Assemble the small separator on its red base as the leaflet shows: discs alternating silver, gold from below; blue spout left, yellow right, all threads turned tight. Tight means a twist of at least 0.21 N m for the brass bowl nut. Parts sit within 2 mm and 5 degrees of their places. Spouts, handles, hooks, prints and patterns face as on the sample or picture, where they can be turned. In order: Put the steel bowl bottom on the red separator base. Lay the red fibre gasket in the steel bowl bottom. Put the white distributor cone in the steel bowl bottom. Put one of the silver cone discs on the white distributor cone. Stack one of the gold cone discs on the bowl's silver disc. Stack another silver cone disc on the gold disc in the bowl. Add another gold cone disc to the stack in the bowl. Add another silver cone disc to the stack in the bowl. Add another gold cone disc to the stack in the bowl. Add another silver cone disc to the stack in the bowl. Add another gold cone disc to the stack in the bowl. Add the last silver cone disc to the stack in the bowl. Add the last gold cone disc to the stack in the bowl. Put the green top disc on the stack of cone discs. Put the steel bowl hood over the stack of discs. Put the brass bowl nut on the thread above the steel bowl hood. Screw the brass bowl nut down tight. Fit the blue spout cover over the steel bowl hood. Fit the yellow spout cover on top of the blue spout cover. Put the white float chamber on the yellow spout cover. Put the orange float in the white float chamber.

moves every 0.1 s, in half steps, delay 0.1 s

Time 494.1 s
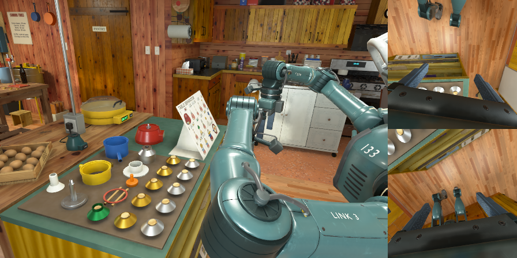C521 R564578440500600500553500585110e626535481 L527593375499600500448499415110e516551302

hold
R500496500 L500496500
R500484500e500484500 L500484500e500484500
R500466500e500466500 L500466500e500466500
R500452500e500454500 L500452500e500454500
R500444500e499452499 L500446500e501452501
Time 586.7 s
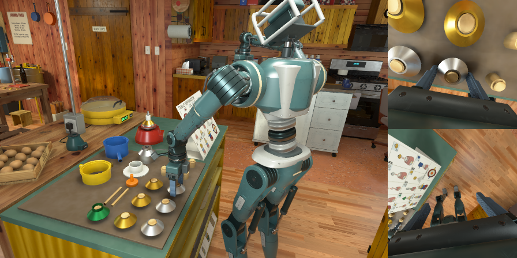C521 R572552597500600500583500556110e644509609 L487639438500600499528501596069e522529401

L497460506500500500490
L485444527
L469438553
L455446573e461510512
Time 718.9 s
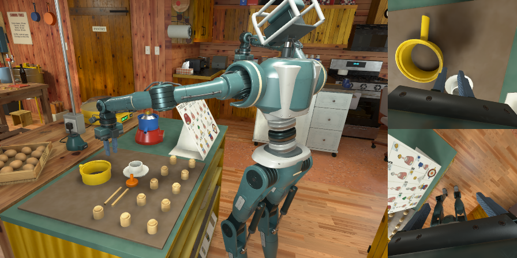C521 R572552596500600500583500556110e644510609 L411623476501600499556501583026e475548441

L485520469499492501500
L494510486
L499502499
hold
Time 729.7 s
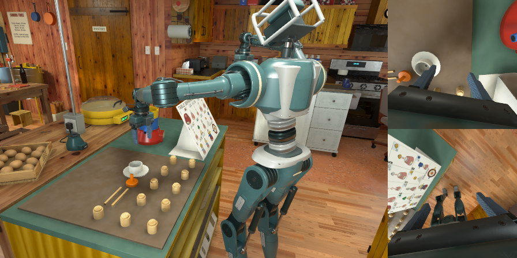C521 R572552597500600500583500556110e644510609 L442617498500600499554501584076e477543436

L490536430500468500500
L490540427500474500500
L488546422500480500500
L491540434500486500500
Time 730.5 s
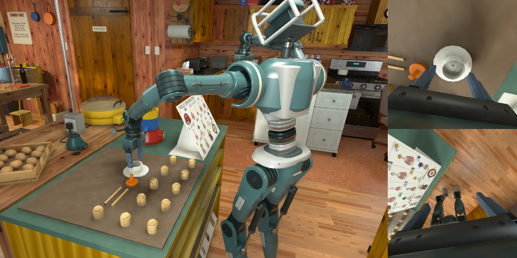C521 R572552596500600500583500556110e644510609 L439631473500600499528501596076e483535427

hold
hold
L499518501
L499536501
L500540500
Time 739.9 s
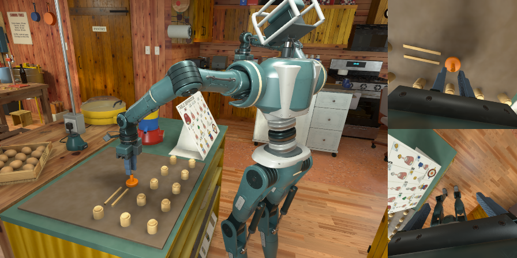C521 R572552597500600500583500556110e644509609 L441627448500600499529501596028e494528417

L501530501
L500534500
L500528500
L500516500
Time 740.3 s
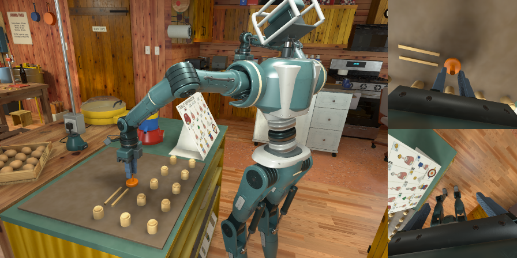C521 R571552597500600500583500556110e644509609 L441631448500600499529501596028e492530418

hold
hold
hold
L500500500500500500497
L500500500500500500497
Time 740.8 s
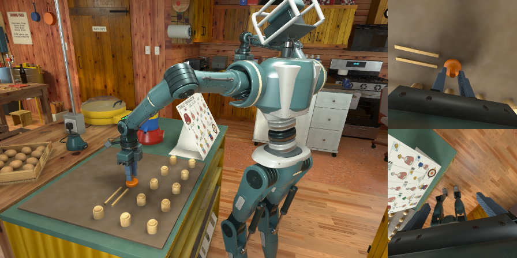C521 R572552597500600500583500556110e644509609 L441633448500600499529501596028e491530419

L500500500500500500497
L500500500500500500497
L500500500500500500497
L500500500500500500497
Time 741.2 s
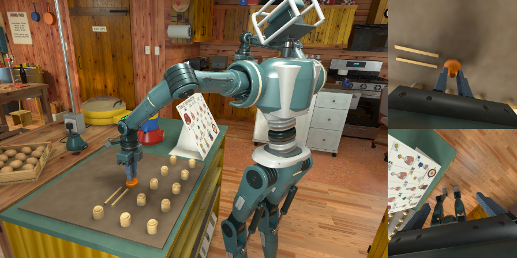C521 R572552597500600500583500556110e644509609 L441633448500600499529501596021e491530419

L500500500500500500497
L500500500500500500497
L500500500500500500497
L500500500500500500497
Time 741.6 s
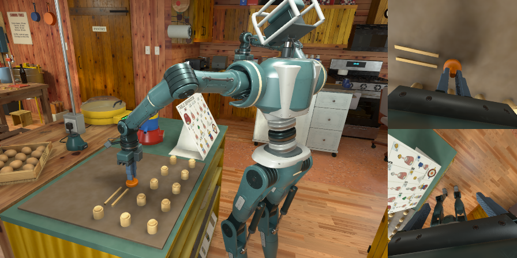C521 R572552597500600500583500556110e644509609 L441633448500600499529501596015e491530419

L500500500500500500497
L500500500500500500497
hold
L500500500500500500497
L500492503
L499476507
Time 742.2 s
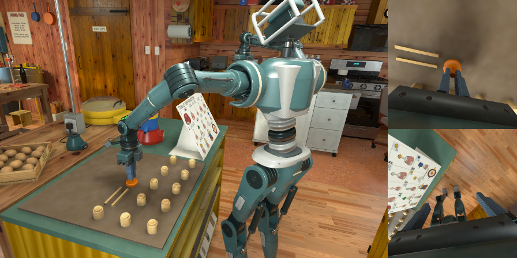C521 R572552597500600500583500556110e644509609 L441633448500600499529501596012e491530419

L499458527
L499448557
L498446581e492512506
L498448592
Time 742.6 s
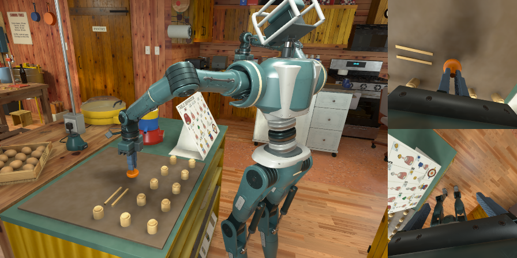C521 R572552596500600500583500556110e644509609 L441625456500600499529501596012e492529418

L498448598
L498450598
L498450598
L500450596
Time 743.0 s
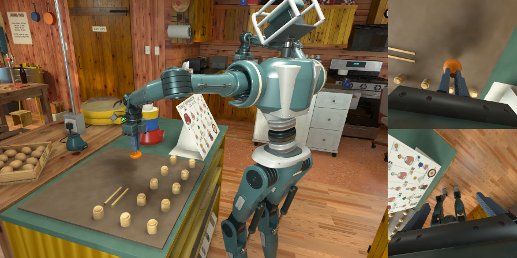C521 R572552597500600500583500556110e644509609 L440614476500600499529501596012e487533422

L498450595
L498450595
L497450596
L498450598
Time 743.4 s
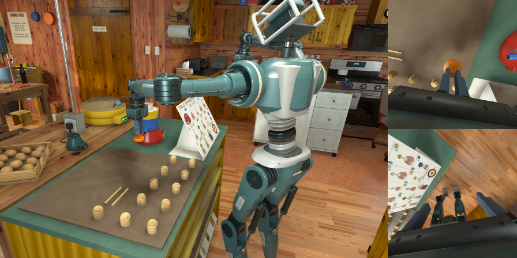C521 R572552596500600500583500556110e644509609 L439603496500600499528501596012e480539432

L498450598
L500450596
L498450595
L498450595e476508595
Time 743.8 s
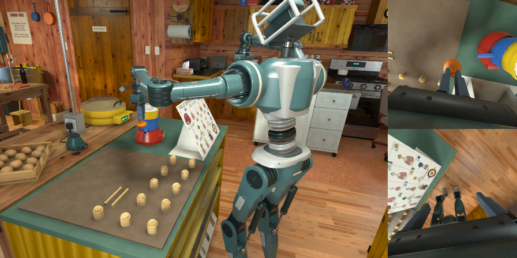C521 R572552597500600500583500556110e644509609 L439593517500600499528501596012e472546448

L498450598e480498602
L498454598
L498458600
L498466600
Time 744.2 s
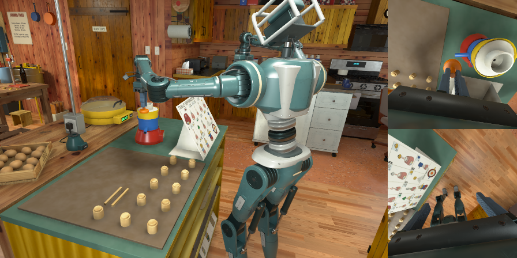C521 R572552597500600500583500556110e644510609 L438583537500600499528501596012e467547468

L498474603
L497484605
L497494591
L499502568
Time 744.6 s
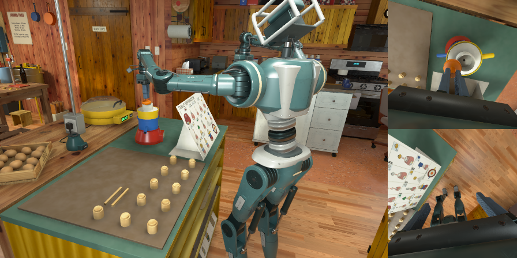C521 R572552597500600500583500556110e644510609 L437578558500600499528501596012e469544492

L500504541
L498504517
hold
hold
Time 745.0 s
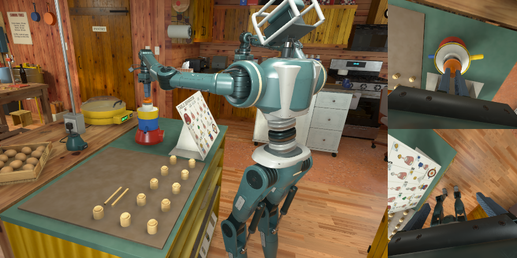C521 R572552597500600500583500556110e644510609 L437578566500600499528501596012e473542503

hold
hold
L500514500
L500528500
L499534499
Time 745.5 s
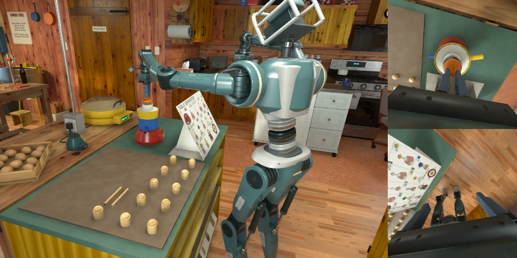C521 R572552597500600500583500556110e644510609 L437579566499600499528501596012e472542502

L499532499
L500524500
L501518501
L500514500
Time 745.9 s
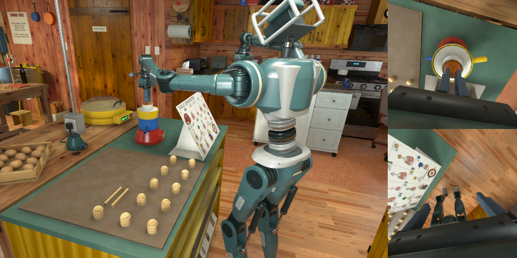C521 R572552597500600500583500556110e644510609 L437586566499600499528501596012e472545501

L500512500
hold
hold
L500500500
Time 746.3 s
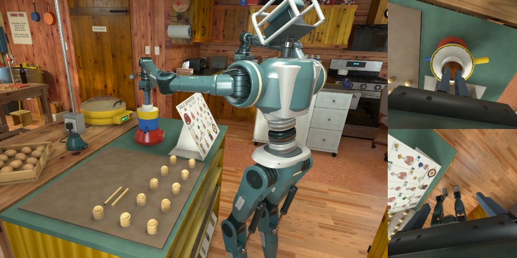C521 R572552597500600500583500556110e644510609 L437588566499600499528501596012e472546501

hold
L500500500500500500512
hold
hold
hold
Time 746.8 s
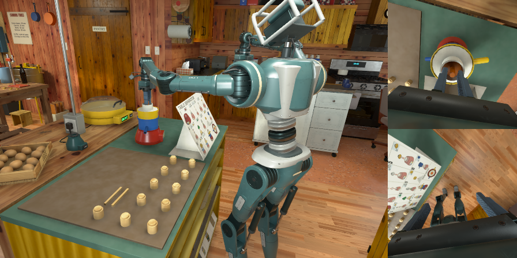C521 R572552597500600500583500556110e644510609 L437588566499600499528501596024e472546501

L500498500
L500482500
L500464494
L501448473
L499444446500500500540
